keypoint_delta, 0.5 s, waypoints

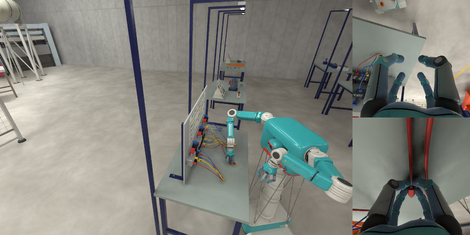R 499 1215 1285, 1 97 -25, 76 -16 -63, 14, tips 0 -9 123, 10 0 123, 0 18 122, -18 0 123. L 556 911 802, -20 98 2, 65 15 -75, 44, tips 0 28 123, 29 0 123, 0 -29 123, -29 0 123. Base. Camera 1230, -1 48 88, 100 2 0

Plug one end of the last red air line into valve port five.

R501466500511497492490502509t500511494i486500492m500487494r513500494 L500500500503500497497499503t500500500i499500500m500500500r500500500 B500500500
